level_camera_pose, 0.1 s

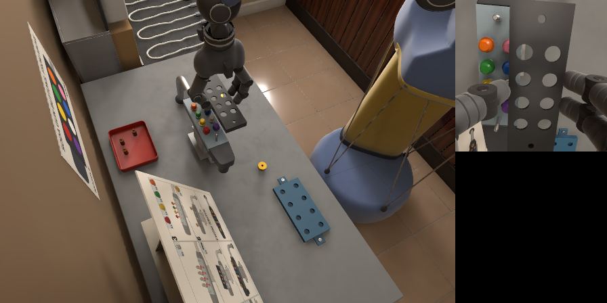R 13 580 487, 4 100 2, 89 -4 45, 51, tips 0 -33 177, 15 41 179, -15 41 180. Base. Camera 769, 5 86 50, 100 -6 0
R503645372504600502589496545051t500500500i500500500m500500500 B500500500

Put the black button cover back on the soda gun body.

R495645367503600501589497545036t500512497i500492499m500492499
